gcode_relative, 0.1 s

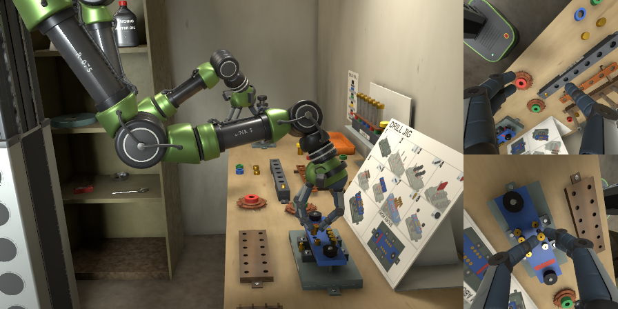R 611 -178 103, -18 -9 -98, -94 32 14, 15, tips 0 -11 145, 12 13 147, -12 31 147. L 482 298 201, 0 0 -100, 77 64 0, 78, tips 0 48 146, 12 -47 147, -12 -47 147. Base. Camera 411 -1038 531, 2 96 -29, 100 -3 -4

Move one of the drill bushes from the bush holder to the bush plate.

T1 G91 G1 X0.0 Y0.0 Z0.0 A0.0 B0.0 C0.0 S0.6
T2 G91 G1 X0.0 Y0.0 Z0.0 A0.0 B0.0 C0.0 S78.8
